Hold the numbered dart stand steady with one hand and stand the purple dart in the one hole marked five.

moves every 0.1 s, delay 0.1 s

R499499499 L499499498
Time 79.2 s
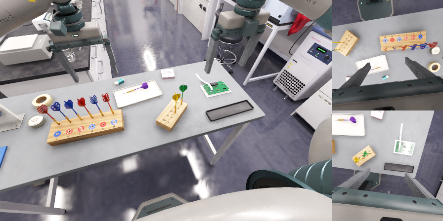C552 R551578362500600500596500529128e626540334 L434585358500600500404500470128e374539302

R499500499 L500500499500499500500
R497501499499501500500e498498502 L500500500500498500500e502496501
R492506500497505500500e495496504 L502503504501494501500e504488502
R485512502494509501497e489496509 L505506509502488503500e509487505
R478519504491514501500e484502514 L508510514503482504500
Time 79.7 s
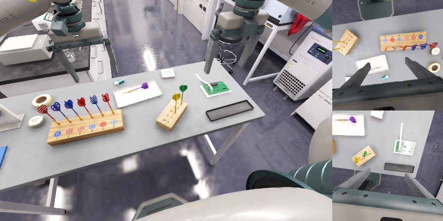C552 R550579362500600499596501528128e625539334 L435586359500600500405500469128e374538302

R473524506489517502496e478506518 L510512518504478505489
R470527507488518502500 L511513520504475505500
R469528507487519502497 L511514520504474505483
R468528507487519502500 L511514520504474506500
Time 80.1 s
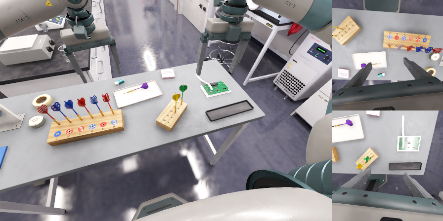C552 R543585364497599488599504512121e620540339 L437589364495600502414497449117e379536306

R469528507487519502496 L511514519505474506489
R469529506487519501500 L511514519505474506500
R469529506487519502497 L511514519505474506489
R469530506487520502500 L511514520505474505500
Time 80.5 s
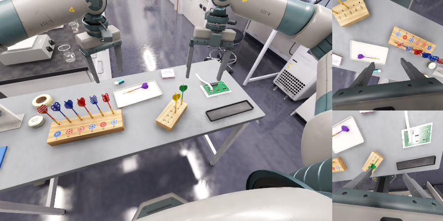C552 R534594366492596475599506491114e613545344 L441594370487599504432494427096e387536310

R470530506487520502497 L511514519504474505489
R471531505487520502500 L511515519504474505500
R473532504488519501500 L511515518504474506489
R474533503488518502500 L510515518505475506500
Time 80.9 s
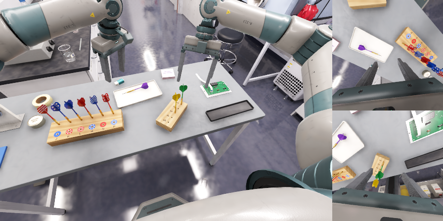C552 R525604368484592464595505470108e607551347 L444599377481598503455494411074e396538315

R477533502489517501500 L510515518505475506489
R482531500491514502500e491518503 L510516517505475506500
R487528498494510501500 L510517517505474506489
R493522498497506501500 L510518516505474506500
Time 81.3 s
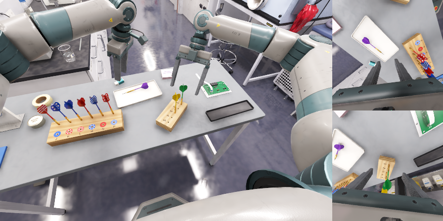C552 R517614369476586456588501453108e603558349 L448604383474597501481496402052e407540320

R496514498 L510518515505474506489
R498507498 L509519514504474506500
L508520513505474506500
L507521512504475505500
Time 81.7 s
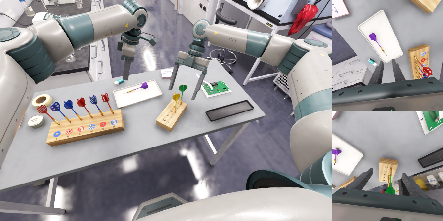C552 R516620369473585455585500448108e603560349 L451609388468595497509499400030e419543323

L505523510504477505500
L503523508504481504500
L501524505503486503500
L500520502503491502500
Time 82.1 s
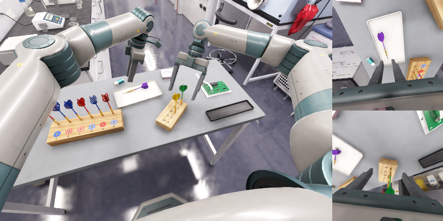C552 R516620369472585455585500448108e603561348 L453617392465593491534504406030e432548325

L499514499
L499507498501498501500
hold
hold
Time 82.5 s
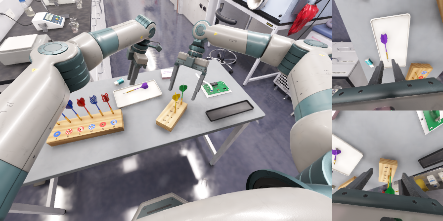C552 R516620369472585455585500448108e603561348 L453622393464593490541507409030e435551325

hold
hold
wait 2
R499498498 L498498496
hold
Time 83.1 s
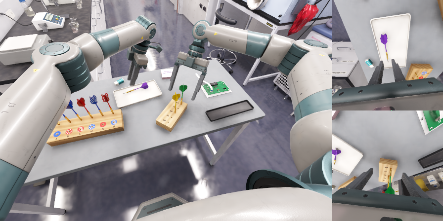C552 R516620369472585455585500448108e603561348 L453622393463592490541507409030e436552325

hold
R499498498
hold
hold
R498502498 L499502498
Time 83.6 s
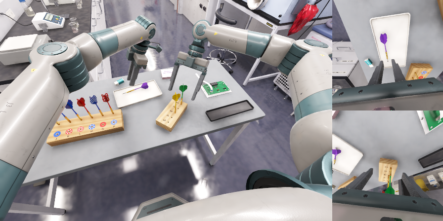C552 R516620369472585455585500448108e603561348 L453622392463592490541507409030e435551325

R498506497 L498506498500500500490
R497515496 L496515499
R496523494 L494523499
R495528493 L493529499
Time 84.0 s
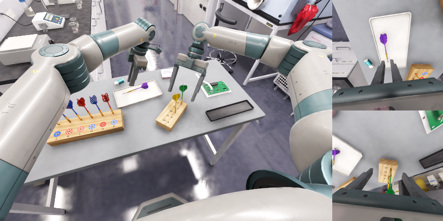C552 R515623368472585455585500448108e603561348 L452625392463592490541506409020e435553325

R495530492 L493530499
R495527492 L493528498
R496522493 L495522498501501500500
R497515495 L496515497
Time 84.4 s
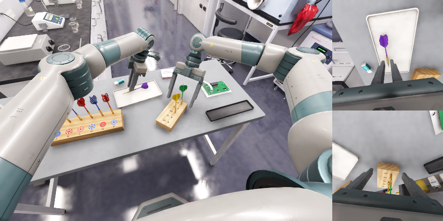C552 R514632366473585455586500448108e602566348 L450634393463592490541506409020e435558325

L497509498
R498503498
hold
hold
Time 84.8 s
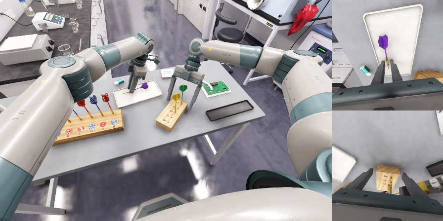C552 R513635366472585455585500448108e602568348 L449637393463592490541507409020e434560324

R500499499500500500460 L500499498500500500480
R500499499500500500460
R500499498500500500460
R499499498500500500490
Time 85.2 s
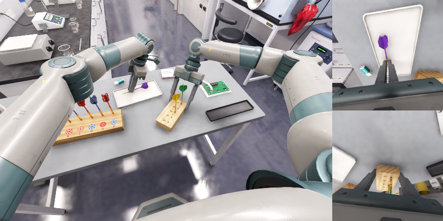C552 R513635366472585455586500448079e602568348 L450637393463592490541507409006e435560324

R499499498500500500490
R499499499500500500490
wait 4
L500496497500500499500
R500500499 L501490496501500497500
L504477492503500492500
R499501498 L508463489505500487500
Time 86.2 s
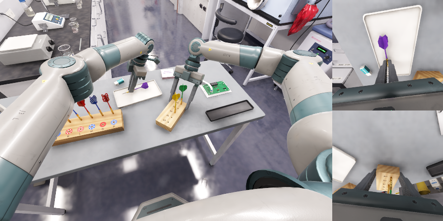C552 R513635366472585455586500448080e601568348 L450637392464593490541507409006e434560324

L511453485507501482500
L514449483508501478500
L517450480508501475500
L520453476509501474500
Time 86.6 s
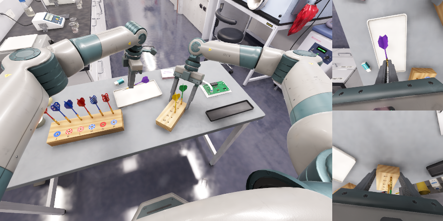C552 R513635366472585455586500448080e601568348 L453625389478597498541507409006e416553323

L525458471509501474500
L529464467509501474500
L532474463509501474500
L535482460509501474500
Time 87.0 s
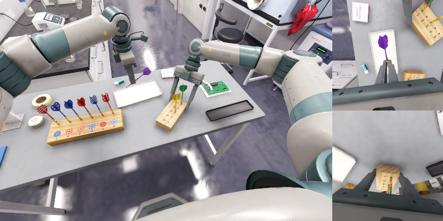C552 R513635366472585455586500448080e602568348 L460612382504600508542506409006e397551316

R500501498 L536489458509502473500
L537494457509502473500
L538497457509502473500
L538498457509502474500
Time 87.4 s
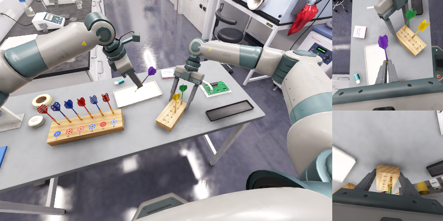C552 R513635366472585455586500448080e602568348 L471608371530594518542504409006e383559308

L538498457509502474500
L538498457509502474500
L538498457509502474500
L537499457509501474500
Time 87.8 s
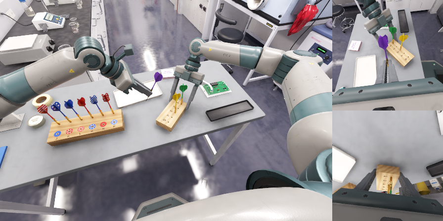C552 R514635366472585455585500448080e602568348 L483608358554580526541502409006e374572299

L536501459509501475500
L534505461509501476500
L530510465508501480500
L525517471506501484500
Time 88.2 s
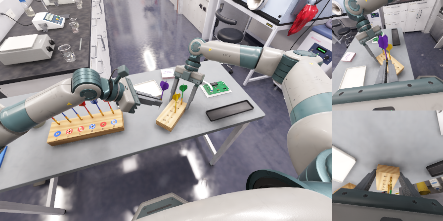C552 R514635366472585455585500448080e602568348 L494608346573560532540501408006e371589289

L516519480504501489500
L509518488503501493500
L504513494
L502508497501500498500
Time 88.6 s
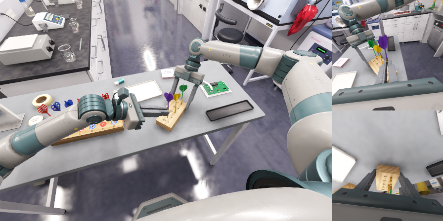C552 R513635366472585455585500448080e602568348 L500613339581547535539500408006e372603280

L501504498
hold
hold
hold
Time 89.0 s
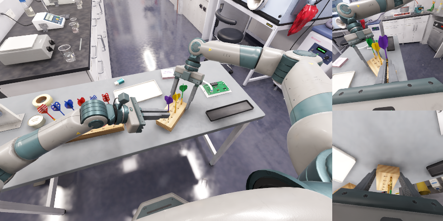C552 R513635366472585455585500448080e602568348 L501616339582546535539500408006e372605278

hold
hold
hold
L500499500
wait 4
L501502499
L501505499499500500500
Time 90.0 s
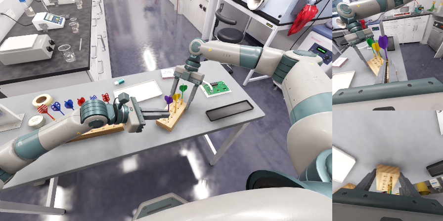C552 R513635366472585455585500448080e602568348 L501616339582546535539500408006e372605278

L501508499
L500508499
L500507499
L500506499
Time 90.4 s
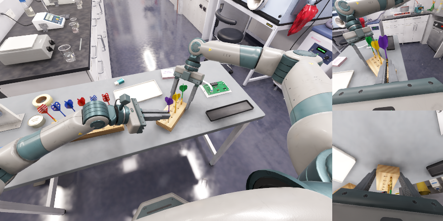C552 R513635366472585455585500448080e602568348 L501618339582546534539499408006e373606277

L500506499
L500506499
L500507499
L500509499
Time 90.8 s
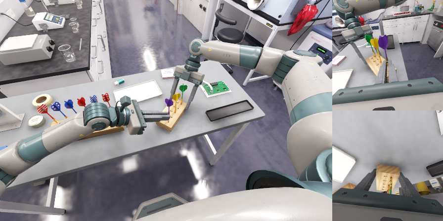C552 R513635366472585455585500448080e602568348 L501620339582546534539499408006e373607277

L500510499
L500510499
L500509499
L500508499
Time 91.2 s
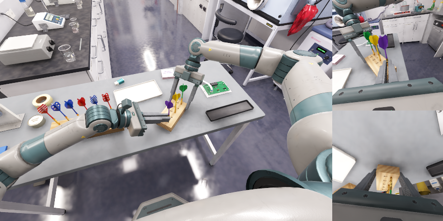C552 R513635366473585455585500448080e602568348 L501623339582546534539499408006e373609276

L499506499
L500504499
hold
L500501499
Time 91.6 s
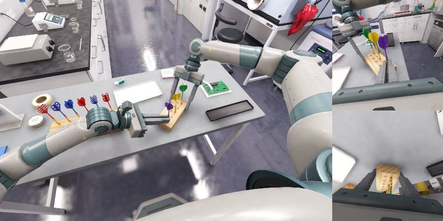C552 R513635366473585455585500448080e602568348 L501625339582546534539499408006e373610275

hold
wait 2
L500499499500500500520
hold
hold
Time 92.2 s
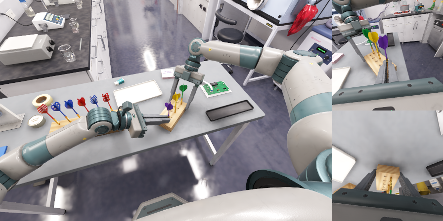C552 R513635366473585455585500448080e602568348 L501626339582546534539499408008e373610274

hold
R500501499499500500528
hold
hold
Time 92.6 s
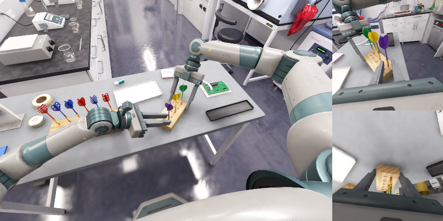C552 R514635366473585455585500448097e602568348 L501626339582546534539499408026e373610274

R499498498500500500500
R499498498 L498498498
L496497497
R500496500 L486493494
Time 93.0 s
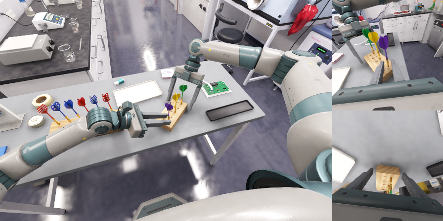C552 R513635366473585454585500448108e602569348 L501626339582546534539499408026e373610274

R501491501 L473488488e474482486
R504481505 L458484482
R507469511 L447483477
R511461518 L441486474500500500522
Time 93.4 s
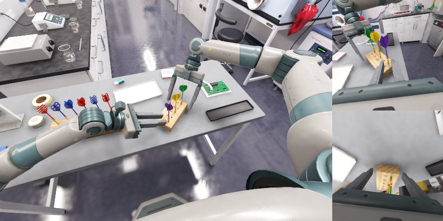C552 R514634366473585454585500448108e602568348 L495623336582546535539499408026e367606270

R516459525 L438490473
R519463531 L445494476500501500536e458465454
R522467535 L459497481
R521474533 L475498488
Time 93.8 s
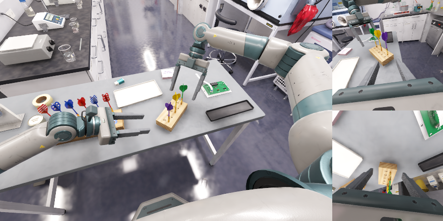C552 R518622374472585455585500448108e602562349 L477620329582546535540499408071e353596256

R517482526 L489499494500500500500
R511489517 L496499497
hold
hold
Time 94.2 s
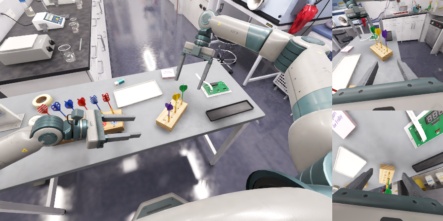C552 R524616383472585454585500448108e600559351 L470619326582546534539499408070e348592251

R501498500
hold
hold
hold
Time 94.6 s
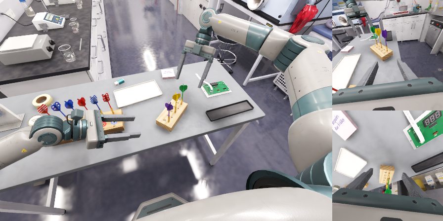C552 R524615384473585454585500448108e600559351 L470619326582546534539499408070e348592250

hold
R501499499
hold
hold
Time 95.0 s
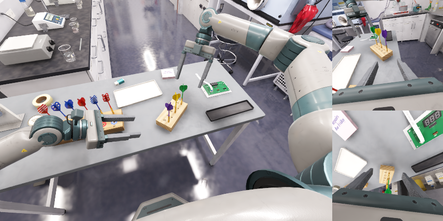C552 R524615384473585454585500448108e600559351 L470619326582546534539499408070e348592250

hold
hold
hold
hold
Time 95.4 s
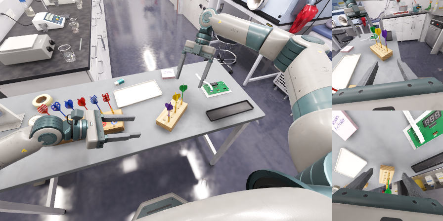C552 R524615384473585454585500448108e600559351 L470619326582546534539499408070e348592250

done
